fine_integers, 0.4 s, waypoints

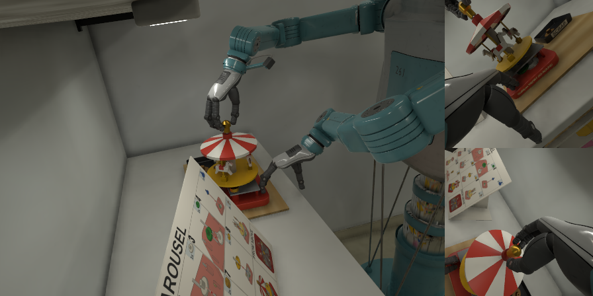R 583 -81 1042, 0 -1 -100, 86 52 0, 31, tips 14 23 124, 24 69 125, 6 69 125. L 447 -39 836, 17 1 -99, -98 -6 -17, 96, tips 15 12 123, 24 -106 124, 6 -106 125. Base. Camera 624 678 1338, -3 -90 -44, -99 9 -13
58286,-8107,104159,15433,27307,-110,3128,1436,2301,12413,2409,6918,12527,644,6940,12487,44721,-3941,83644,-21970,20624,-1717,9600,1508,1229,12299,2375,-10601,12414,619,-10636,12525,0,0,0

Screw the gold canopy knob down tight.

58471,-8082,104181,4614,31106,48,3237,1447,2300,12436,2409,6965,12526,644,7060,12488,44615,-3894,83370,-22055,20719,-1571,9582,1522,1160,12339,2369,-10622,12455,627,-10214,12592,1,9,-2
